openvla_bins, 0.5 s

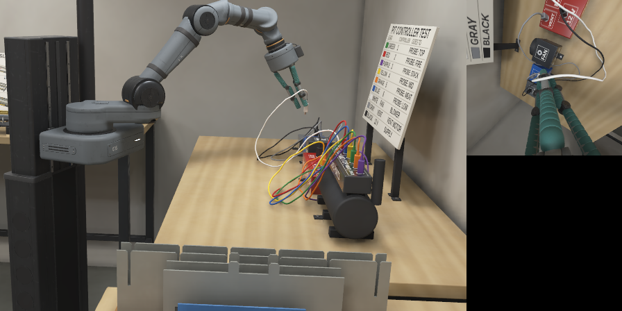R 231 -178 1975, 43 87 24, -44 44 -78, 17. Base. Camera 1347, 3 -97 -23

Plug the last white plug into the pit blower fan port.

170 172 123 121 122 119 0 128 128 128
